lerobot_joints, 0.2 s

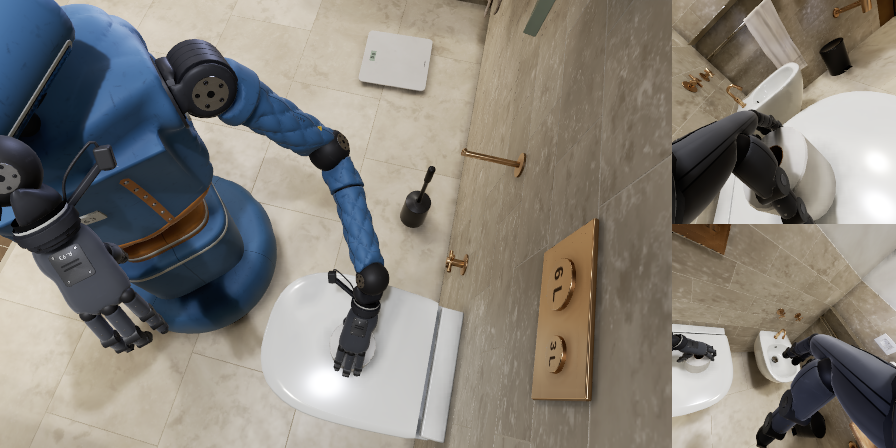R joints 136 9 -74 114 -91 107 -76, 431 28 589, 0 0 -100, 100 0 0, 96, tips 17 -13 122, 29 106 123, 6 107 125, -18 107 121. L joints 33 38 -28 80 70 -46 -44, 592 281 80, 8 -8 -99, -70 71 -11, 96, tips 17 24 117, 29 -108 122, 6 -112 121, -18 -108 121. Torso joints 149. Camera 681 200 1168, -32 18 -93, 50 86 -1
{"right_j1.pos": 135.9, "right_j2.pos": 9.0, "right_j3.pos": -73.8, "right_j4.pos": 114.1, "right_j5.pos": -91.1, "right_j6.pos": 106.8, "right_j7.pos": -76.3, "right_grip.pos": 100, "right_thumb_x.pos": 16.8, "right_thumb_y.pos": -12.7, "right_thumb_z.pos": 121.9, "right_index_x.pos": 29.1, "right_index_y.pos": 105.9, "right_index_z.pos": 123.5, "right_middle_x.pos": 5.6, "right_middle_y.pos": 107.0, "right_middle_z.pos": 124.6, "right_ring_x.pos": -18.0, "right_ring_y.pos": 106.8, "right_ring_z.pos": 121.1, "left_j1.pos": 33.5, "left_j2.pos": 38.0, "left_j3.pos": -28.2, "left_j4.pos": 80.2, "left_j5.pos": 70.1, "left_j6.pos": -45.6, "left_j7.pos": -43.5, "left_grip.pos": 100, "left_thumb_x.pos": 16.6, "left_thumb_y.pos": 23.6, "left_thumb_z.pos": 117.2, "left_index_x.pos": 29.3, "left_index_y.pos": -108.1, "left_index_z.pos": 121.8, "left_middle_x.pos": 5.6, "left_middle_y.pos": -112.0, "left_middle_z.pos": 120.9, "left_ring_x.pos": -18.1, "left_ring_y.pos": -107.8, "left_ring_z.pos": 120.7, "t1.pos": 149.0}

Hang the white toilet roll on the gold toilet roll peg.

{"right_j1.pos": 135.9, "right_j2.pos": 9.0, "right_j3.pos": -73.8, "right_j4.pos": 114.0, "right_j5.pos": -91.1, "right_j6.pos": 106.9, "right_j7.pos": -76.3, "right_grip.pos": 100, "right_thumb_x.pos": 16.8, "right_thumb_y.pos": -12.7, "right_thumb_z.pos": 121.9, "right_index_x.pos": 29.1, "right_index_y.pos": 105.9, "right_index_z.pos": 123.5, "right_middle_x.pos": 5.6, "right_middle_y.pos": 107.0, "right_middle_z.pos": 124.6, "right_ring_x.pos": -18.0, "right_ring_y.pos": 106.8, "right_ring_z.pos": 121.1, "left_j1.pos": 33.5, "left_j2.pos": 38.1, "left_j3.pos": -28.2, "left_j4.pos": 80.2, "left_j5.pos": 69.9, "left_j6.pos": -45.6, "left_j7.pos": -43.3, "left_grip.pos": 95, "left_thumb_x.pos": 16.2, "left_thumb_y.pos": 5.4, "left_thumb_z.pos": 123.6, "left_index_x.pos": 29.3, "left_index_y.pos": -97.6, "left_index_z.pos": 123.9, "left_middle_x.pos": 5.6, "left_middle_y.pos": -105.8, "left_middle_z.pos": 122.2, "left_ring_x.pos": -18.0, "left_ring_y.pos": -108.2, "left_ring_z.pos": 120.5, "t1.pos": 149.0}
